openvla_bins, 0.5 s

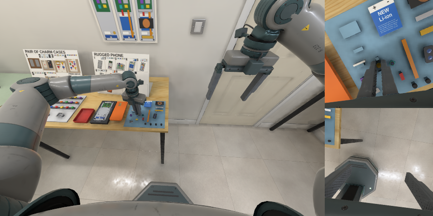R 255 -46 431, 0 66 75, 100 4 -3, 128. L -161 34 723, 0 66 75, 95 23 -20, 11. Base. Camera 1380, 0 -66 -75

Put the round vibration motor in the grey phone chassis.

128 128 128 128 128 128 255 128 122 121 128 128 128 19 128 128 128
